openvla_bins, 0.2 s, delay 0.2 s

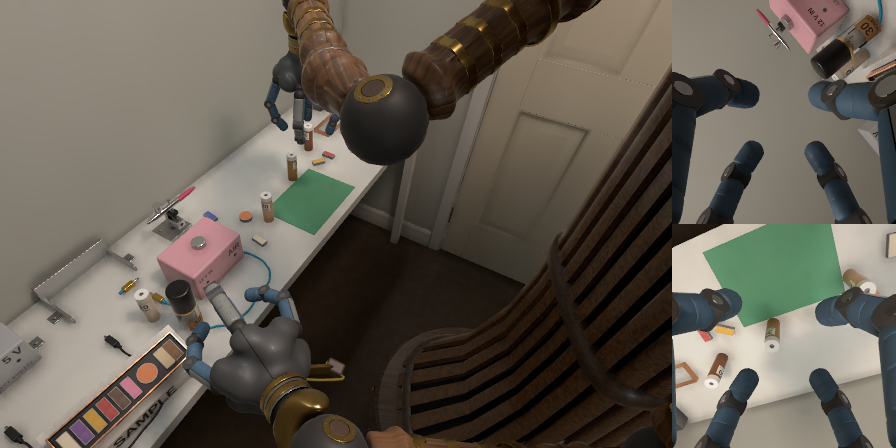R -75 -233 963, -4 69 72, -99 -10 4, 88, tips 0 -59 179, 49 0 179, 0 49 179, -49 0 179. L -162 136 616, -55 -34 76, 30 77 56, 63, tips 0 41 179, 41 0 179, 0 -41 179, -42 0 178. Base. Camera 1548, 3 -69 -72

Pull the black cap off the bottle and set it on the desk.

114 149 115 129 115 116 83 128 130 127 120 128 125 128 120 125 136 128 125 140 123 133 150 128 145 83 128 128 128 128 128 128 128 128 128 128 128 128 128 128 128
